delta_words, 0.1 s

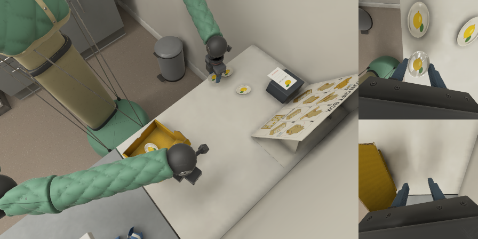R -50 791 154, 0 100 0, 78 0 -63, 50. L 95 905 663, 1 100 0, 48 -1 -88, 52. Base. Camera 967, -9 90 43, 100 10 0

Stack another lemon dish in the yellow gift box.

R right 0 L left 14 up 44 near 17 cw 7 tipleft 1 close 13 B500500500
